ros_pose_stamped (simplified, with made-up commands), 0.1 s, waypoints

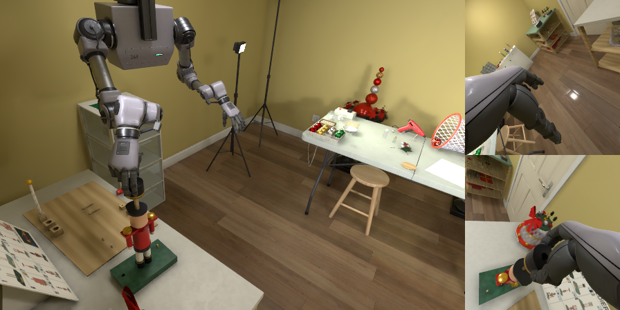R 638 -369 380, 0 0 -100, 79 -61 0, 49, tips 15 15 124, 23 79 125, 5 79 126, -12 42 56, -28 40 51. L 306 344 240, 10 12 -99, -99 6 -9, 96, tips 15 12 123, 26 -105 124, 5 -106 125, -16 -106 122, -40 -102 103. Base. Camera 1290 -635 898, -60 61 -51, 68 73 7
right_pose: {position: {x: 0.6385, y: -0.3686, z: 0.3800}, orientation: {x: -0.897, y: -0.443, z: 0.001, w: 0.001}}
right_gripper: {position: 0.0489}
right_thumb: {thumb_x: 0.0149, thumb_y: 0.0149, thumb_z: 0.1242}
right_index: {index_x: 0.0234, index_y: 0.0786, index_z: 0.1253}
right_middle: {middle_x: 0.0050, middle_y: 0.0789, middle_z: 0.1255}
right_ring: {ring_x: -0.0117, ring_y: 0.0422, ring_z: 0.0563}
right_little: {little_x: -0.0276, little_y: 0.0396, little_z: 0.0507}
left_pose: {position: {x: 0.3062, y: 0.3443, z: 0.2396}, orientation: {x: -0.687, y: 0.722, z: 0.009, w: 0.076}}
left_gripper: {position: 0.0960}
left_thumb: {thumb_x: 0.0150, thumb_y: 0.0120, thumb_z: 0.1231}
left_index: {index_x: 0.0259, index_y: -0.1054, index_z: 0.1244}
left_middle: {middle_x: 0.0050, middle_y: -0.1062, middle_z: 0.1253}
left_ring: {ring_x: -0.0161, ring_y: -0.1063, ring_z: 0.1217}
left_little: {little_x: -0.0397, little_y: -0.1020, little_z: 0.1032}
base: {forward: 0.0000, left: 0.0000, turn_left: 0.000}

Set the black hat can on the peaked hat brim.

right_pose: {position: {x: 0.6370, y: -0.3671, z: 0.3780}, orientation: {x: -0.896, y: -0.443, z: 0.002, w: -0.008}}
right_gripper: {position: 0.0347}
right_thumb: {thumb_x: 0.0171, thumb_y: 0.0358, thumb_z: 0.1202}
right_index: {index_x: 0.0224, index_y: 0.0674, index_z: 0.1244}
right_middle: {middle_x: 0.0050, middle_y: 0.0685, middle_z: 0.1233}
right_ring: {ring_x: -0.0116, ring_y: 0.0422, ring_z: 0.0563}
right_little: {little_x: -0.0274, little_y: 0.0397, little_z: 0.0506}
left_pose: {position: {x: 0.3062, y: 0.3443, z: 0.2397}, orientation: {x: -0.687, y: 0.722, z: 0.009, w: 0.076}}
base: {forward: 0.0002, left: -0.0002, turn_left: 0.000}
